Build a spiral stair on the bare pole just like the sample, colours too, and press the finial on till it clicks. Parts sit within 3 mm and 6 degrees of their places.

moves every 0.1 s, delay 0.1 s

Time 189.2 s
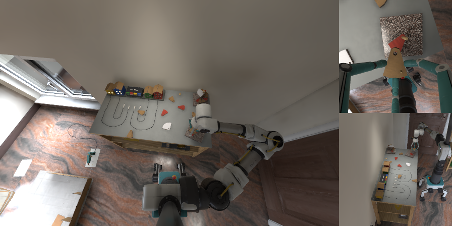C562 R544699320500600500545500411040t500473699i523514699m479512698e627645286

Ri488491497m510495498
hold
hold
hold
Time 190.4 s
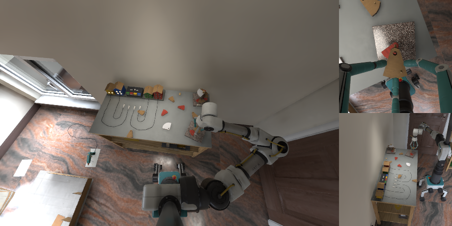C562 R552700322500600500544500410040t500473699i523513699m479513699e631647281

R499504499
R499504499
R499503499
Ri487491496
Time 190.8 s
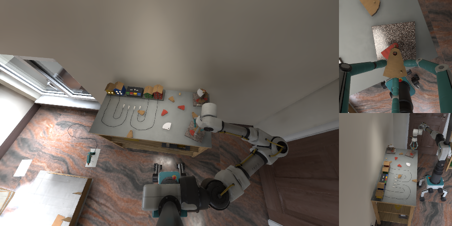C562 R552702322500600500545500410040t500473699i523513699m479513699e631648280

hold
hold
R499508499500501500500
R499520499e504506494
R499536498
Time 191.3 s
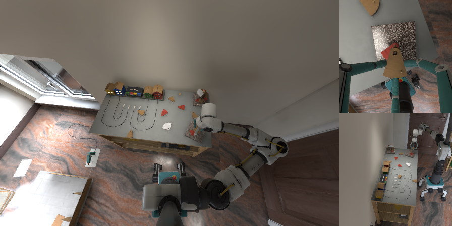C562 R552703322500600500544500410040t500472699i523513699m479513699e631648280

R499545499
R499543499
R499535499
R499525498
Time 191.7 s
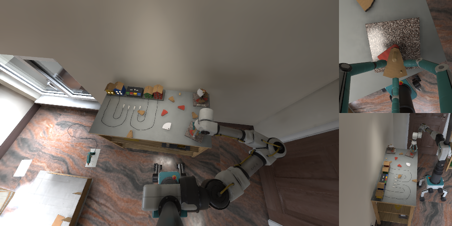C562 R552717322500600500544500410040t500472699i523513699m479513699e632653279

R499519498
R499513499
R499509499
R499507499i487492495m508495498
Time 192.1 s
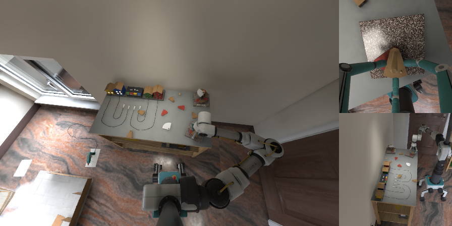C562 R552725322500600500544500410039t500472699i523513699m479513699e632657278

R499506499
hold
hold
hold
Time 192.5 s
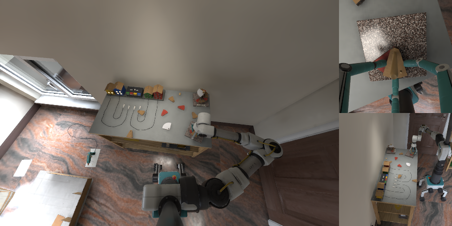C562 R552728322500600500544500410039t500472699i522513698m479512699e632658278

R499498499
R499497499t500507498i491493497m507496498
Rt500502499i497498499m502499499
Rt500499500i501500500m499500500
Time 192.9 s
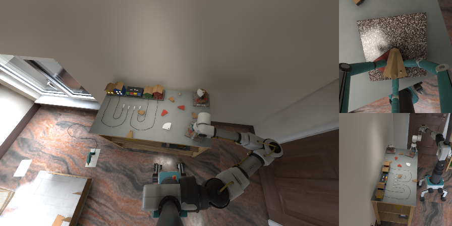C562 R552727322500600500544500410040t500472699i523513698m478512699e632658278

Rt500499500i501501500m499501500
Rt500499500i501501500m498501500
Rt500498500i502501500m498501500
Rt500497500i502501500m498501500
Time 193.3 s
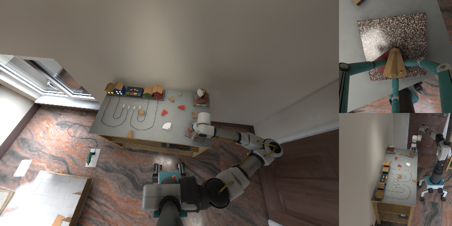C562 R552727322500600500544500410044t500470699i525514698m476513699e632658278

Rt500498500m498502500
R499497499t500498500i503502500m495503500
R499489499t500498501i504502501m495503500
R499477499t500498501m496502500
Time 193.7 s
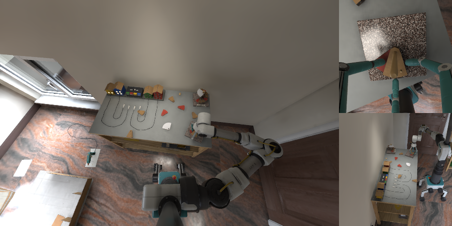C562 R552727322500600500544500410052t500467699i528516699m472516699e632658278

R499462499
R498450499t500499500e500478501
R499439501e498473503
R500436507500502500500
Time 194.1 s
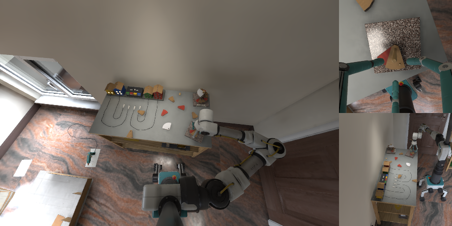C562 R552714322500600500544501410057t500465700i530517699m470517699e632654279

R503450525500513500500
R505471546499526500500
R508491562499536500500
R509502568499540500500e482500525
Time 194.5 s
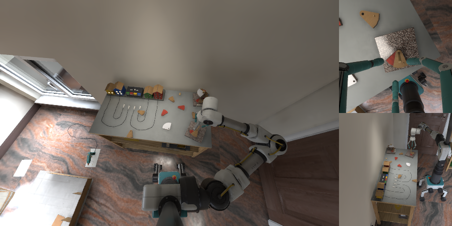C562 R553698333499600500526500403057t500465700i530517699m470517699e629646283

R509514564500541499500
R509526559501541499500
R507542550501540499500
R506551541502539499500
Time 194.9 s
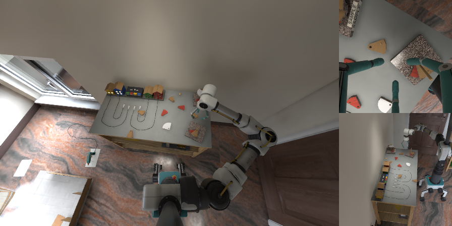C562 R557704355499600499477498403057t500465700i530517699m470517699e622647292

R504552530502535499500
R503546522502529499500
R502536513501518500500e497513503
R500525507501509500500
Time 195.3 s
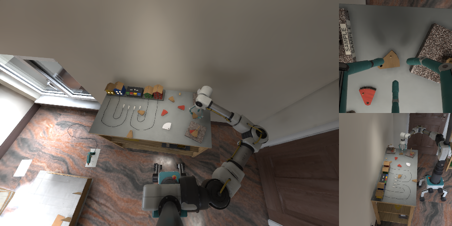C562 R559721366500600499440499420057t500465700i530517699m470517699e619655296

R499513502
R499505500
hold
hold
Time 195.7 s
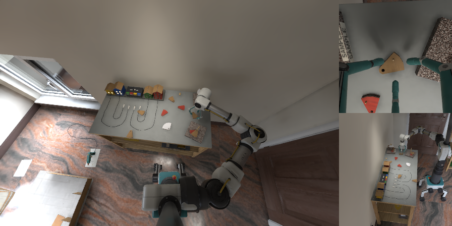C562 R559727367500600500436500423057t500465700i530517699m470517699e618656297

hold
R498505499
R498511500
R498517500
R498518501t500503500i498499500m502499500
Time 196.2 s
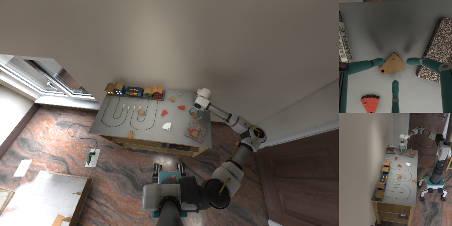C562 R559729367500600500436500423057t500465700i530517699m470517699e618657297

R498515500t500509500i493496500m507496500
R498511500501499500500t500502500i498499500m502499500
R499506500t500506498i492495498m508496498
R499503499t500504500i497498500m503498500
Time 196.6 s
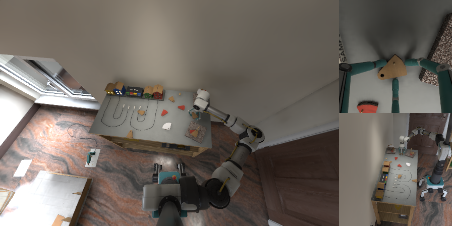C562 R558734368500600500436500423046t500471700i525514699m474515699e617660297

Ri497498501m503498501
Rt500501500i497499500m502498500
Rt500505498i491495497m508495497
Rt500510497i487493496m513492496
hold
R499497500
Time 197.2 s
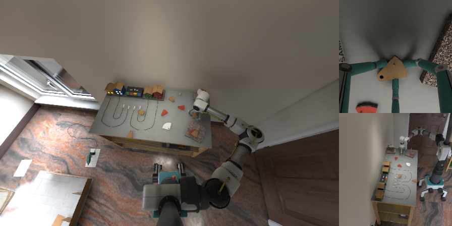C562 R558736368500600501437500422040t500473699i522513699m477513699e618661297

R499488499
R499477498
R498462493500502500500
R497451488500505500500
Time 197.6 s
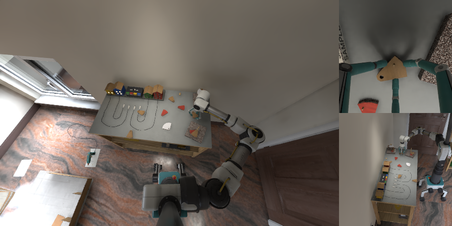C562 R558731367500600501437500422040t500473699i522513699m477513699e618659297

R495442479499508500500e506476494
R493437472499510500500e508473492
R491439462499511499500
R489446454499512499500
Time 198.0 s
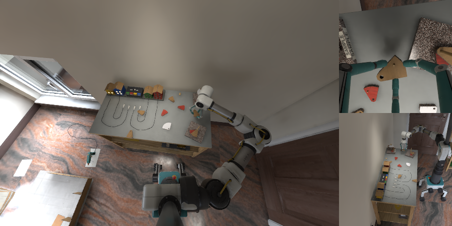C562 R557711360499600501430500429040t500473699i522513699m477513699e620652295

R487460445499513500500
R486474438499512500500
R487488439499511500500
R488496447499509500500e514496481
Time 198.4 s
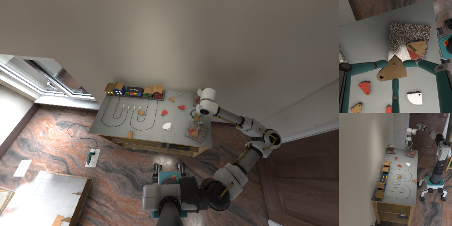C562 R553698341500600501420501440040t500473699i522513699m477513699e624645289

R491501460499507500500e510496485
R493503473
R495502485499502500500
hold
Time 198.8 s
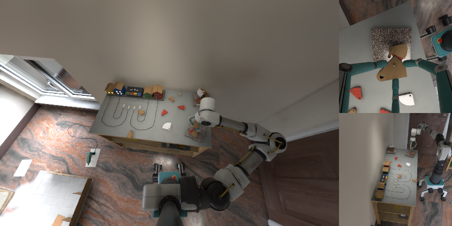C562 R550699329500600501415501447040t500473699i522513699m477513699e628644285

hold
R499499499
hold
R500499498
R504499494
R509499489
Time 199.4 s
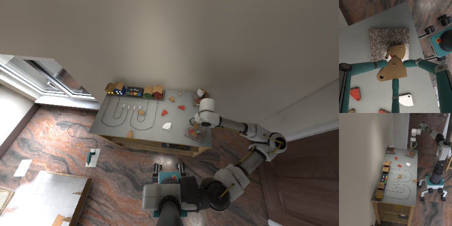C562 R550699328500600500415500447040t500473699i522513699m477513699e628644284

R514499485
R517499483
R515499485
R511500488
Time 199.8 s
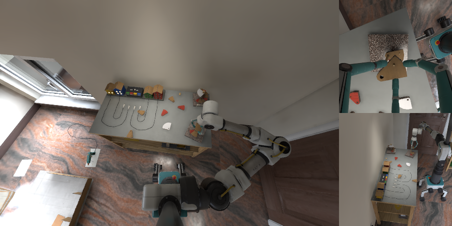C562 R554699324500600500415500447040t500473699i522513699m477513699e632645279

R506501493
R502502497
R499502499
R498503499
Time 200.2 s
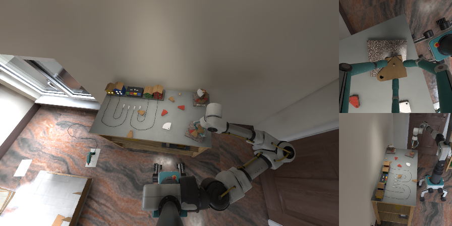C562 R557700321500600500415500447040t500473699i522513699m477513699e634645275

R498504499
R499505499
hold
hold
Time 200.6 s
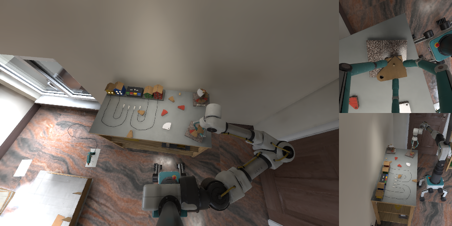C562 R557702321500600500415500447040t500473699i522513699m477513699e634646275

hold
hold
R499509498
R499522498
R499537498
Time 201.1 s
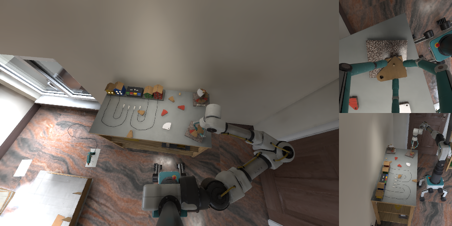C562 R557703321500600500415500447040t500473699i522512699m477513699e634647275

R499544499
R499539499
R499529498
R499518499
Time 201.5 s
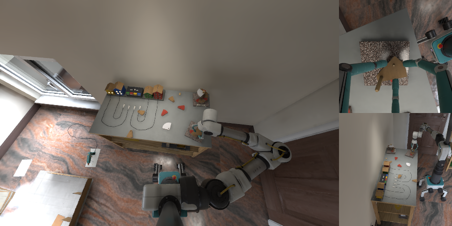C562 R557717321500600500415500447040t500473699i521512699m477514699e635652274

R499513498
R499510499
R499508499
R499507499
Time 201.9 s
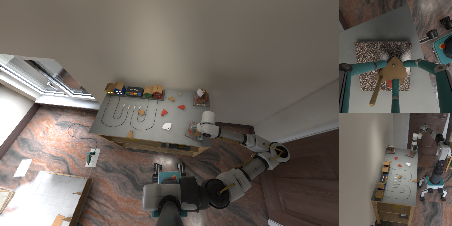C562 R557723321500600500415500447040t500473699i521512699m477513699e635655273

R500506499
Rt500508498i490493496m512492496
hold
hold
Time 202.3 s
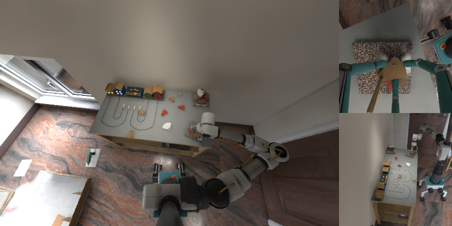C562 R557725321500600500415500447040t500473699i521512699m477513699e635656273

R499499499
R499497499t500506499i492496498m509494498
Rt500502499i497499499m503498499
Rt500499500i501500500m499500500
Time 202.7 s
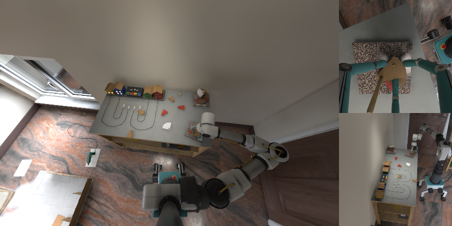C562 R557725321500600500415500447040t500473699i522512698m477513699e635656273

Rt500499500i501500500m499501500
Rt500498500i502501500m499501500
Rt500498500i502501500m498501500
Rt500498500i502501500
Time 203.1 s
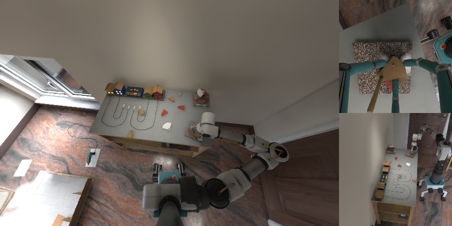C562 R557725321500600500415500447044t500470699i524512699m475515699e635656273

Ri503502500m498501500
R499497499t500497500i504503500m497502500
R499488499t500496501i505503501m496502501e502493497
R499476499i503503501e501488498
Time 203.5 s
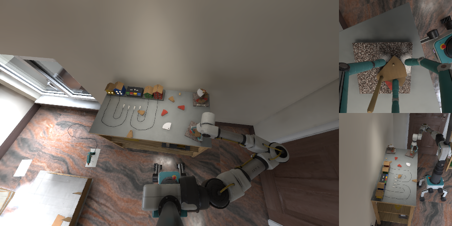C562 R557725321500600500415500447051t500468699i527515699m472516699e635656273

R499459499
R498447500
R495441508500502500500
R491444519500505500500
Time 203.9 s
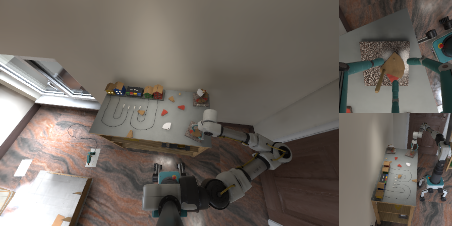C562 R557713321500600501415500447057t500465700i530518700m470517700e635651274

R483461538499510500500
R477480555499515500500e472489543
R473498566499518500500
R473507569500519500500
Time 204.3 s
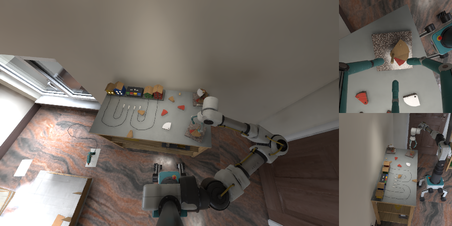C562 R553698333500600500410500456057t500465700i530518700m470517700e628645285

R474515567501519500500
R474522565502519500500
R475529563502520499500e461511536
R476534561502520499500e461513533
